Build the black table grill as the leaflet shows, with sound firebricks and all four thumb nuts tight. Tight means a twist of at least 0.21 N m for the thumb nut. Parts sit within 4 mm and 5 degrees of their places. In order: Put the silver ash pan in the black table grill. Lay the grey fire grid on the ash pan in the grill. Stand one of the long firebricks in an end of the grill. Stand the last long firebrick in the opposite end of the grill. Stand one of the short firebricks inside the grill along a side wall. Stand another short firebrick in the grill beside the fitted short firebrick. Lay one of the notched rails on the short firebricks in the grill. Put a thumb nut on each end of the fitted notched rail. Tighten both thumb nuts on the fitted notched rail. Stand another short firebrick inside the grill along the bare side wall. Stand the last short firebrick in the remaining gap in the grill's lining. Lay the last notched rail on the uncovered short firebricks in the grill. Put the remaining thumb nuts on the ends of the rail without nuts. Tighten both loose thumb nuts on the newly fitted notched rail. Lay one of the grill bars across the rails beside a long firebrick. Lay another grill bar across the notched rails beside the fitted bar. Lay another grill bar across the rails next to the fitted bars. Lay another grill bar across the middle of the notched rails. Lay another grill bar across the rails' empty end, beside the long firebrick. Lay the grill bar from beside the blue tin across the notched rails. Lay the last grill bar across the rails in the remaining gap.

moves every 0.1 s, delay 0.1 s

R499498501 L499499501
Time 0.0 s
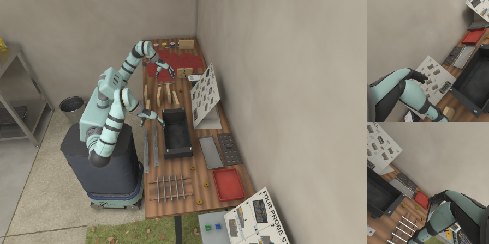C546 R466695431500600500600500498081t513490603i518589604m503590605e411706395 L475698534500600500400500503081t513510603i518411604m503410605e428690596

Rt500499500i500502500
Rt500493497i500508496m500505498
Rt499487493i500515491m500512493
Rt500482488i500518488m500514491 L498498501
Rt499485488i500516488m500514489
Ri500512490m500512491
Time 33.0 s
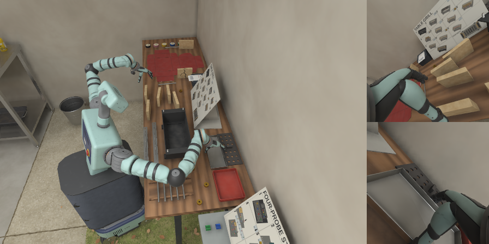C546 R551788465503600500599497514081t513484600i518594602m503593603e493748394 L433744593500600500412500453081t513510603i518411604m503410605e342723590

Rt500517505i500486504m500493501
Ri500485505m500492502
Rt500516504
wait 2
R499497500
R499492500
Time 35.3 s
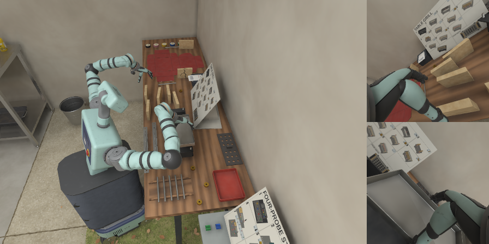C546 R500750477508600498599492514081t513486601i518594602m503593604e489718402 L433744593500600500412500453081t513510603i518411604m503410605e342723590

R481536523500499500500t498515503i499485504m501492501
R489542517500499499500
R495539510
R498531503e508523510
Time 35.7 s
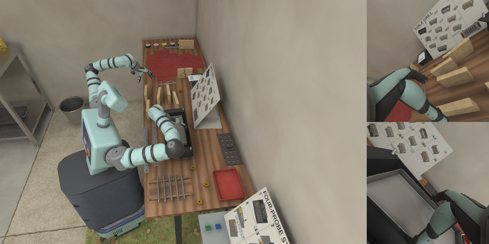C546 R492766488510599497599491514081t513486601i518594602m504593604e492720417 L433745593500600500412500453081t513510603i518411604m503410605e342723590

R499516500
hold
hold
R499498499
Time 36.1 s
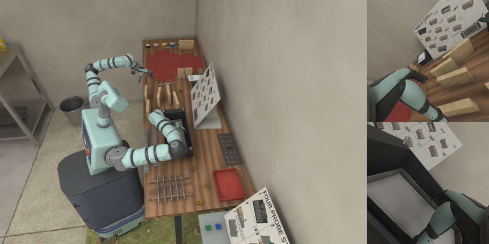C546 R491775489510599497599491514081t512486601i518594602m504593604e494725419 L433744593500600500412500453081t513510603i518411604m503410605e342723590

R499499499
R499503498502500499500t500514503m500491501
R498506497503500499500
R498507498
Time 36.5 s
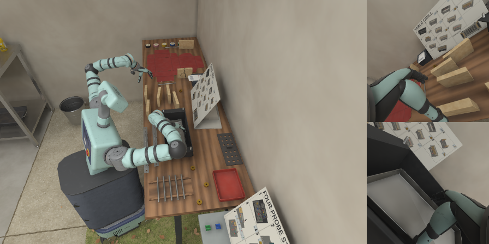C546 R491776489510599498598490514081t513486601i518594602m504593604e494726419 L433744593500600500412500453081t513510603i518411604m503410605e342723590

R499506499
R499503501
R498500502
R498500501502500500500
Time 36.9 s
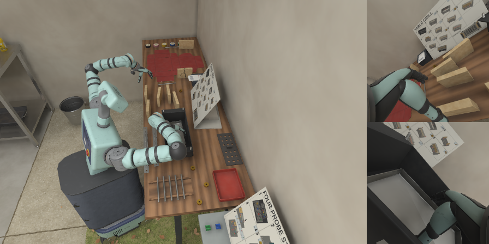C546 R491779489511599500598490514081t513486601i518594602m504592604e495728419 L433744593500600500412500453081t513510603i518411604m503410605e342723590

R499501498504500500500
R498501497
R496500498501500501500
R497500499500500503500
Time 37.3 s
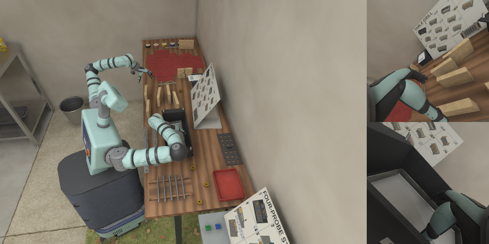C546 R490780489511599503598489514081t513486601i518594602m504593604e495729418 L433744593500600500412500453081t513510603i518411604m503410605e342723590

R498501499500500505500
R499501498500500505500
R500501498499500505500
hold
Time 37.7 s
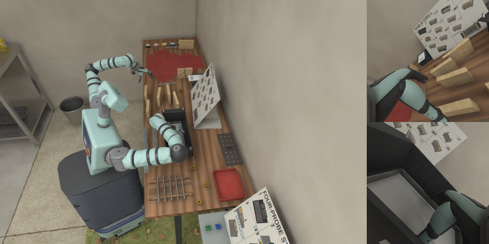C546 R490781489505600503599495514081t513487601i518594602m504593604e496731417 L433745593500600500412500453081t513510603i518411604m503410605e342723590

R499499499500500501500
hold
hold
Rt500509502i499488504m500492501
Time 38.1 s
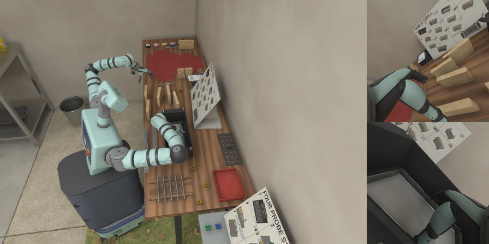C546 R490782489502600502599498514081t513486601i518596601m504594604e496731417 L433744593500600500412500453081t513510603i518411604m503410605e342723590

Rt500503501i500496502m500497501
Rt500499500i500501500m500501500
Rt500499499i500501499m500501499
Rt500498499i500501499m500502499
Rt498498498i500501498m500502498
R499499499t501495498i500503497m500504497
Rt499497499i500503498m500503498
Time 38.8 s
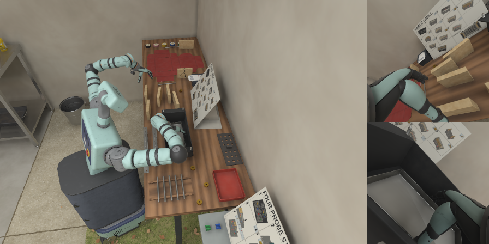C546 R490782489502600502599498514081t512484600i518597600m504596602e496731417 L433744593500600500412500453081t513510603i518411604m503410605e342723590

Rt501498499i500502499m500503498
Rm500501499
R500496499t500499499i500499500
R500486499
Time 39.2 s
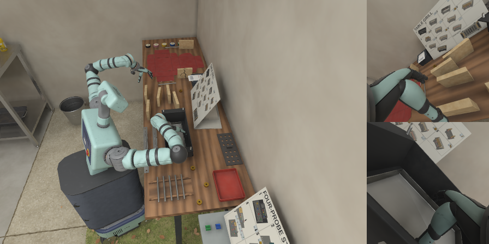C546 R490782489502600502599498514081t513481598i518600598m504600600e496731417 L433744593500600500412500453081t513510603i518411604m503410605e342723590

R499474498
R499465498e496485497
R499460499
R499458499
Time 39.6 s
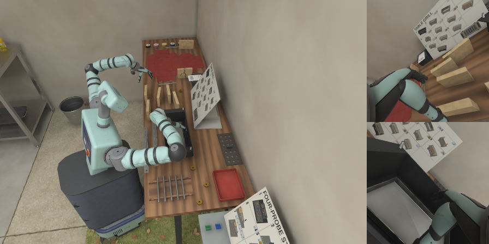C546 R490770489502600502599498514081t513480598i518599598m504599600e494726415 L433745593500600500412500453081t513510603i518411604m503410605e342723590

R499458499
R499462499i500500501
R500469499
R500482499
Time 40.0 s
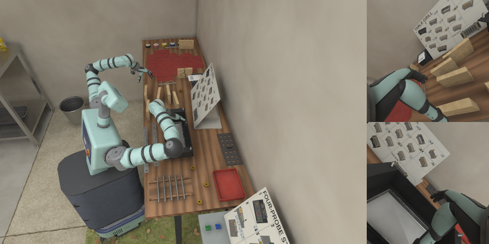C546 R490753489502600502599498514081t513480598i518599598m504599600e490716414 L433744593500600500412500453081t513510603i518411604m503410605e342723590

hold
hold
hold
hold
Rt500501501i499498501m500494501
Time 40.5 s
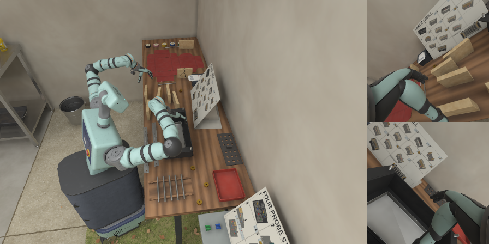C546 R490751489502600502599498514081t513480598i518599599m504599600e489713414 L433744593500600500412500453081t513510603i518411604m503410605e342723590

Rt500504503i497495503m499473500
Rt502507504i496492504m500446483
Rt501508504i496492504m501446466
Rt500507503
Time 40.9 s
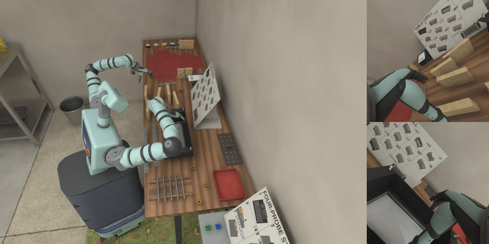C546 R490751489502600502599498514080t513484601i515593602m502560594e489713414 L433744593500600500412500453081t513510603i518411604m503410605e342723590

Rt499504502m502487477
hold
Rm501498495
R502498498t500508501i499497501
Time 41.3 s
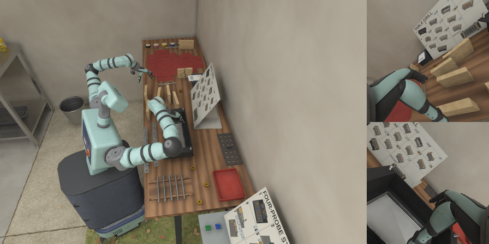C546 R490751489502600502599498514062t512489603i513590604m505537564e489713414 L433744593500600500412500453081t513510603i518411604m503410605e342723590

R512499496t500512502i499492502
R525501494t500512501i499489501m500500499
R538504492t500512500i500488501e509525490
R546506489500500500500t500509500i500489500
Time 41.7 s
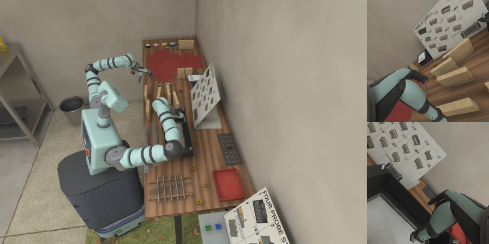C546 R498751488501600502599498514045t513501605i512580606m506536563e490716412 L433744593500600500412500453081t513510603i518411604m503410605e342723590

R549508488t500503500i500497500
R549509489500500500500t501510500i501490500m500500498
R548510489t500501500i500498500m499500500
R548511490500500499500t500504500i500496500
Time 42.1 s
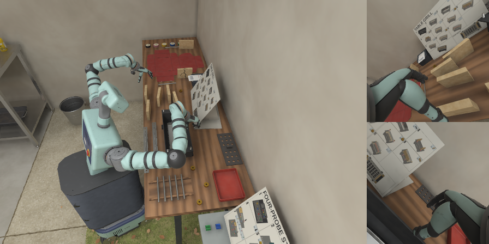C546 R520756484500600502599500514031t513509605i513570606m506536561e494727407 L433744593500600500412500453081t513510603i518411604m503410605e342723590

R548512490t500497500i500502500m500500501
R548512490500500499500
R548513490
R548514490500500499500
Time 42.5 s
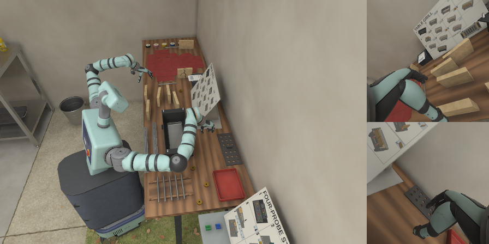C546 R542761480499600501599501514032t513508605i513570606m505536562e495736407 L433744593500600500412500453081t513510603i518411604m503410605e342723590

R547515490
R546516490
R545520491500500498500
R542523491
